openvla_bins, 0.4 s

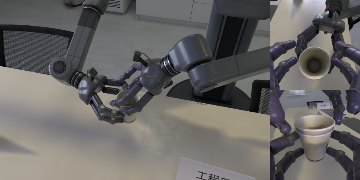R -30 60 881, 85 49 -20, -49 61 -62, 63, tips 22 -41 176, 22 41 176, -22 36 175, -22 -36 175. L -35 13 833, -69 41 59, 18 -69 70, 87, tips 22 54 176, 22 -52 176, -22 -52 176, -22 53 176. Camera 773, 0 -71 -70

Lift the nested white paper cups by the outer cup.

128 128 128 128 128 128 80 128 128 128 128 128 128 128 128 128 128 128 128 128 128 128 128 128 128 107 128 119 128 128 136 128 128 136 128 128 119 128
